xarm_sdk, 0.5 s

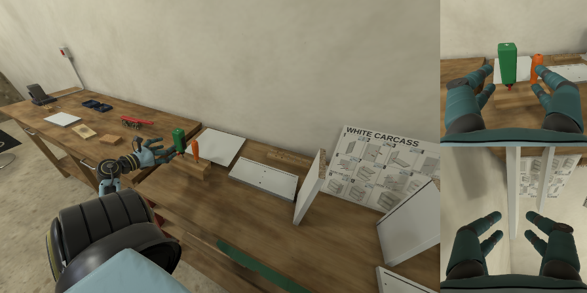R 415 -347 190, 98 19 0, -19 98 0, 38, tips 19 -27 131, 19 27 131, -19 27 131, -19 -27 131. L 316 603 193, 97 17 -17, 17 -99 -1, 65, tips 19 41 131, 19 -41 131, -19 -40 131, -19 41 131. Base. Head 47 39. Camera 109 63 622, 54 57 -62, 73 -69 0
right.set_servo_cartesian([414.9, -347.0, 189.8, -107.9, 89.9, -96.9])
right.set_gripper_position(287)
right.move_thumb(18.5, -26.8, 131.2)
right.move_index(18.6, 27.2, 130.7)
right.move_middle(-18.6, 27.3, 131.2)
right.move_ring(-18.6, -27.0, 130.9)
left.set_servo_cartesian([316.0, 602.6, 193.1, -177.0, -80.1, 7.0])
left.set_gripper_position(498)
left.move_thumb(18.6, 41.0, 131.1)
left.move_index(18.6, -40.6, 130.9)
left.move_middle(-18.6, -40.5, 131.1)
left.move_ring(-18.6, 41.0, 131.4)
base.move(0.0, 0.0, 0.0)
head.move(46.6, 38.5)

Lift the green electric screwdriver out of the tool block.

right.set_servo_cartesian([415.1, -347.2, 189.6, -134.5, 89.9, -123.5])
right.set_gripper_position(291)
right.move_index(18.6, 26.9, 131.5)
right.move_middle(-18.6, 27.9, 131.2)
right.move_ring(-18.6, -26.9, 130.9)
left.set_servo_cartesian([312.5, 610.0, 188.2, -178.5, -80.3, 8.9])
left.set_gripper_position(501)
left.move_thumb(18.6, 41.2, 131.1)
left.move_index(18.6, -40.9, 130.9)
left.move_middle(-18.6, -40.8, 131.1)
left.move_ring(-18.6, 41.3, 131.4)
base.move(0.0, -0.1, 0.0)
